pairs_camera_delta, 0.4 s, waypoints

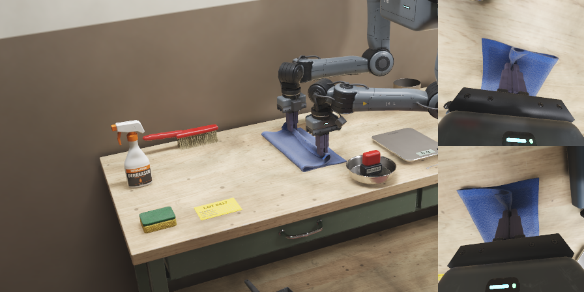R 269 -70 1981, 9 90 43, 93 -23 30, 6. L 343 15 1790, 9 90 43, -93 23 -29, 5. Camera 843, -8 -90 -42

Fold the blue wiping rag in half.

R: position x=+1 y=+0 z=+2 grip=-1 | L: position x=+2 y=+0 z=+1 rotation rx=+0.0 ry=+0.0 rz=+0.0 grip=+1
